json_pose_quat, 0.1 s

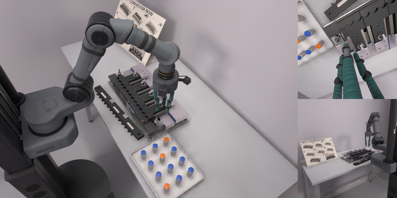R 534 -100 960, 0 1 -100, -40 91 0, 37. Base. Camera 209 -660 1746, 27 60 -75, 92 -40 1
{"arm": {"position": [0.534, -0.100, 0.960], "rotation": [0.002, -0.207, 0.978, 0.002], "gripper": 0.037}, "base": [0.000, 0.000, 0.000]}

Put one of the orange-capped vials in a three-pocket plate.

{"arm": {"position": [0.523, -0.142, 0.951], "rotation": [0.000, -0.341, 0.940, 0.000]}}
